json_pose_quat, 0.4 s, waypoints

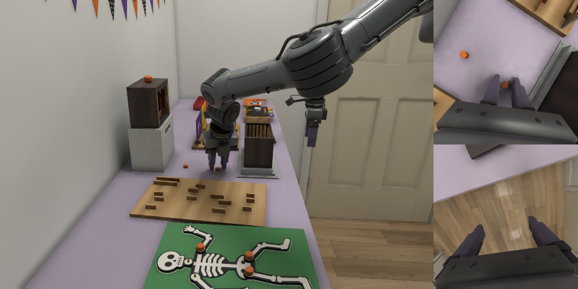R 391 27 23, 0 1 -100, 57 -82 -1, 94. L 481 422 20, 30 -17 -94, -49 -87 0, 28. Base. Camera -149 1039 441, 66 -65 -37, -70 -71 -1
{"right": {"position": [0.391, 0.027, 0.023], "rotation": [0.005, -0.954, -0.300, -0.003], "gripper": 0.094}, "left": {"position": [0.481, 0.422, 0.020], "rotation": [0.046, 0.952, -0.249, 0.170], "gripper": 0.028}, "base": [0.000, 0.000, 0.000]}

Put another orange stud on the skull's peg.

{"right": {"position": [0.390, 0.027, 0.023]}, "left": {"position": [0.481, 0.421, 0.018], "rotation": [0.045, 0.954, -0.242, 0.171], "gripper": 0.000}}
